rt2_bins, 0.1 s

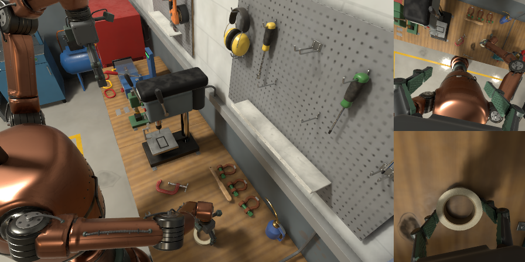R 586 -216 916, -1 0 -100, 30 -95 0, 108. L 340 98 1782, 0 0 -100, 0 -100 0, 138. Camera 347 -674 2211, 29 65 -71, 91 -42 -1

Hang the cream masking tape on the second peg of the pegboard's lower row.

0 129 128 141 129 126 126 79 128 128 128 128 128 128 0
